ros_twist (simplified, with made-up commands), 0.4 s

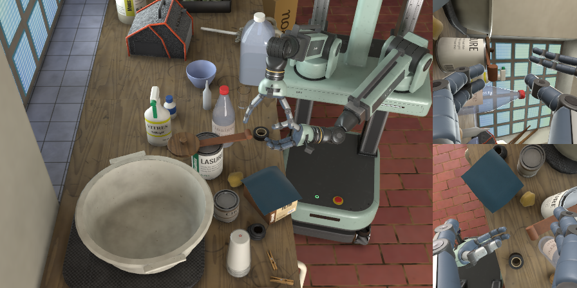R 535 -288 259, 40 0 -92, 2 -100 0, 126, tips 0 -75 145, 12 74 146, -12 74 146. L 488 -271 153, 41 -88 23, -9 21 97, 55, tips 0 36 145, 12 -36 146, -12 -36 146. Camera 1766 -192 1449, -67 -15 -73, -22 98 0

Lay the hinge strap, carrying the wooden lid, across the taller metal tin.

right_twist: {linear: {x: 0.000, y: 0.001, z: 0.000}, angular: {x: 0.00, y: 0.00, z: 0.00}}
right_gripper: {position: 0.126}
right_thumb: {thumb_x: 0.000, thumb_y: 0.000, thumb_z: 0.000}
right_index: {index_x: 0.000, index_y: 0.000, index_z: 0.000}
right_middle: {middle_x: 0.000, middle_y: 0.000, middle_z: 0.000}
left_twist: {linear: {x: 0.002, y: 0.016, z: 0.000}, angular: {x: 0.00, y: 0.00, z: 0.00}}
left_gripper: {position: 0.056}
left_thumb: {thumb_x: 0.000, thumb_y: 0.000, thumb_z: 0.000}
left_index: {index_x: 0.000, index_y: 0.000, index_z: 0.000}
left_middle: {middle_x: 0.000, middle_y: 0.000, middle_z: 0.000}
